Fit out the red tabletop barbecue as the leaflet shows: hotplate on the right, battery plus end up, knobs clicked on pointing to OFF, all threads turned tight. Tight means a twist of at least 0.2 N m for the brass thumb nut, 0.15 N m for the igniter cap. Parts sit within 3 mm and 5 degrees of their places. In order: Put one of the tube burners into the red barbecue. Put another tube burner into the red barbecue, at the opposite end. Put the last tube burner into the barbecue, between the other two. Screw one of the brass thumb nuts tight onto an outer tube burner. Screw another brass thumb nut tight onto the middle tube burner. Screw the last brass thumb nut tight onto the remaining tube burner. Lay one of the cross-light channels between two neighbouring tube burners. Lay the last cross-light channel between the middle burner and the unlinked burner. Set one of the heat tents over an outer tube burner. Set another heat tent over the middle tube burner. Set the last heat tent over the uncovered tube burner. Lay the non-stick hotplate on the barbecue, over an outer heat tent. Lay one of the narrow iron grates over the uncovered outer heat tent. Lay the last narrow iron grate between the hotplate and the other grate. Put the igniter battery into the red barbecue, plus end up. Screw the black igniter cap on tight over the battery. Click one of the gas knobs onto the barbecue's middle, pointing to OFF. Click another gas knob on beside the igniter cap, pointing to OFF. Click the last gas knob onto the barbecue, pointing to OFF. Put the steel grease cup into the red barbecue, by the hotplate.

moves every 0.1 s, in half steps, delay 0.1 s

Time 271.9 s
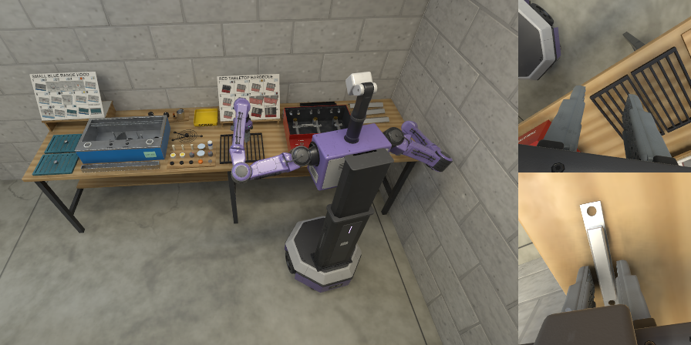C550 R727865601500600500511500599026e735796519 L480790555500600500423500564040e480776481

R500500500
hold
R500496500
R500484500500500500504
R500464500
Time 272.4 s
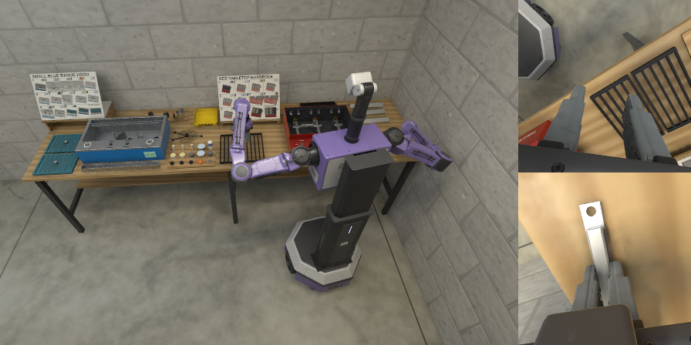C550 R727865601500600500511500599013e735796519 L480790555500600500423500564040e480776481

R498432500e503488495
R498402500e505482495
R496380501
R489372505
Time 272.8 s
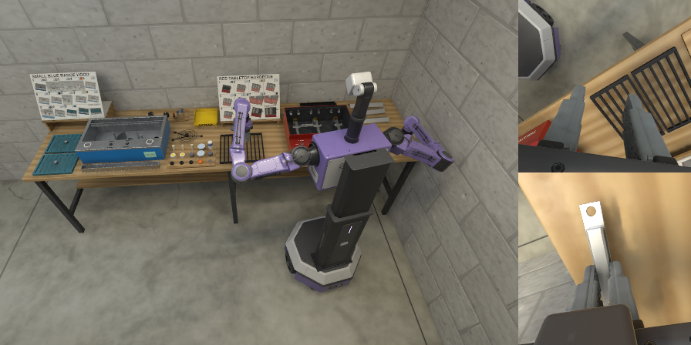C550 R727853601500600501511499599013e735794518 L480790555500600500423500564040e480776481

R470376513
R448386525498498500500
R423410537498496500500
R402432546498494500500
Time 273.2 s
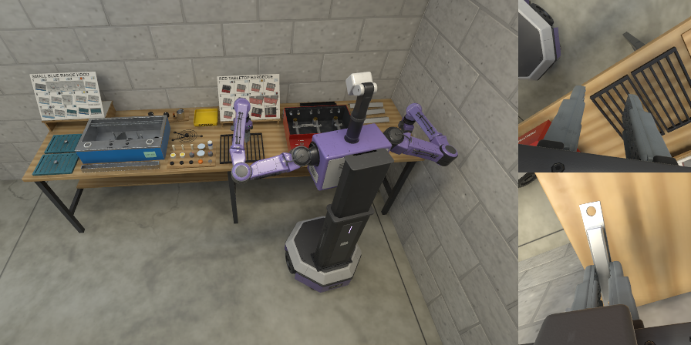C550 R721832604500600500511500599013e738787520 L480790555500600500423500564040e480776481

R387458554500494500500
R382474555500494500500
R380482558500494502500
R380484556500494502500
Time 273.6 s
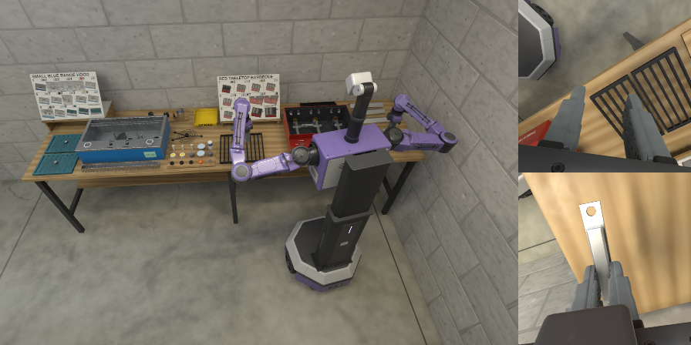C550 R702824613501600500507500600013e740779536 L480790555500600500423500564040e480776481

R380484558500494502500
R380484558500494500500
R380484558500494502500
R378484558500494502500
